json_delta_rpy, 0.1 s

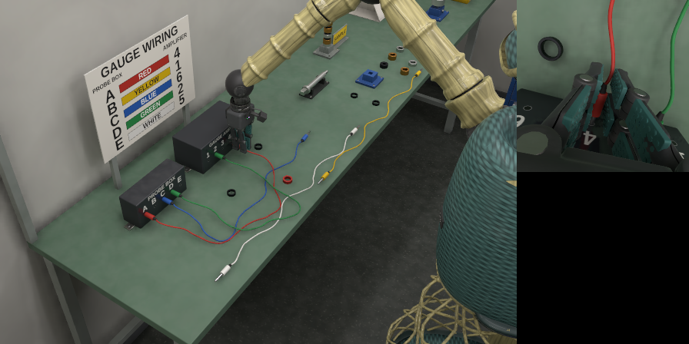R 796 -344 52, -1 0 -100, 39 92 0, 12. Base. Camera 454 1111 1226, 15 -74 -65, -98 -19 0

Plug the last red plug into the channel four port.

{"arm": {"position": {"x": 2.2, "y": -0.9, "z": 0.0}, "grip": 0.00}}
